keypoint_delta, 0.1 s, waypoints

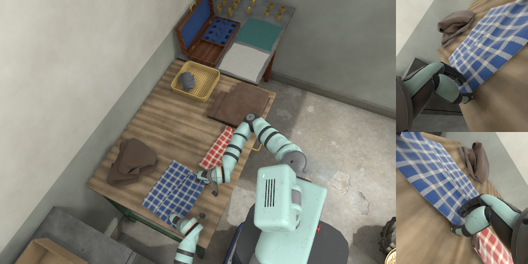R -44 1332 489, 1 100 1, -89 0 47, 30, tips 13 18 104, 18 61 105, 3 61 105. L -163 1332 297, -3 100 2, 84 3 -54, 29, tips 13 -18 104, 18 -60 105, 3 -60 105. Base. Camera 2148, -4 86 50, 100 5 0

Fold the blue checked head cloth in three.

R500502500504499499496499502t500500500i500500500m500500500 L499502501498499501506501496t501500500i500500500m500501500 B500501500
